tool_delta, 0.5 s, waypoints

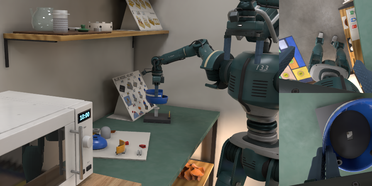R 114 441 2004, 0 100 0, 11 0 99, 4. L 341 111 1099, 0 100 0, -60 0 80, 110. Base. Camera 619, 0 21 98, 100 -2 0

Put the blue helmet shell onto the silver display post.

R499500524499500500496 L500500500
